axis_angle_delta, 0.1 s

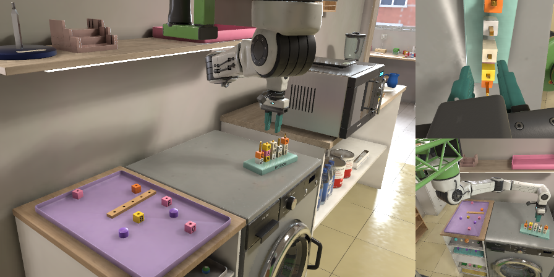R 634 -505 155, 0 0 -100, -100 -10 0, 33. Base. Camera -82 704 624, 62 -70 -35, -75 -67 3

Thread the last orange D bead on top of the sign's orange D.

position: 1.1 3.0 -0.1; rotation: 0.00 0.00 1.00 10.0
base: 0.0 0.0 0.0
